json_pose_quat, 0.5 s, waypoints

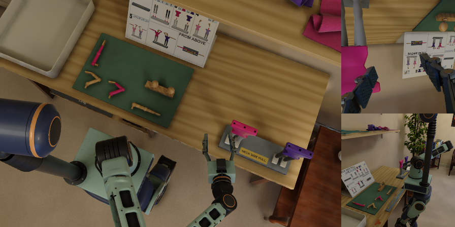R 254 -309 225, 83 32 -45, -40 91 -10, 81. Base. Camera -48 -233 1481, 25 10 -96, 39 -92 0
{"arm": {"position": [0.254, -0.309, 0.225], "rotation": [0.518, -0.201, 0.829, 0.065], "gripper": 0.081}, "base": [0.000, 0.000, 0.000]}

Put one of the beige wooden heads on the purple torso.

{"arm": {"position": [0.282, -0.197, 0.217], "rotation": [0.427, -0.465, 0.759, 0.160], "gripper": 0.067}}
